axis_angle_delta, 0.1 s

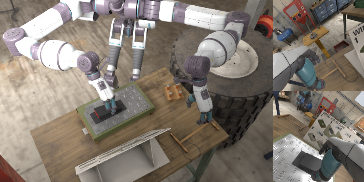R 694 79 132, 3 1 -100, 73 68 3, 49, tips 21 11 153, 22 105 155, 9 54 93. L 706 506 205, -13 -12 -98, -72 -67 17, 68, tips 22 -13 153, 33 -102 155, 9 -102 154. Base. Camera 1430 373 1255, -60 -12 -79, -19 98 0

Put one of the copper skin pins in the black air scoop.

right position: -2.4 3.8 1.0; rotation: -0.20 -0.29 0.94 2.6; thumb: 0.0 0.0 0.0; index: 0.0 0.0 0.0; middle: 0.0 0.0 -0.1
left position: 0.0 0.0 -0.1; gripper: 6.9; thumb: 0.0 0.0 0.0; index: 0.0 0.0 0.0; middle: 0.0 0.0 0.0
base: 0.0 0.0 0.0
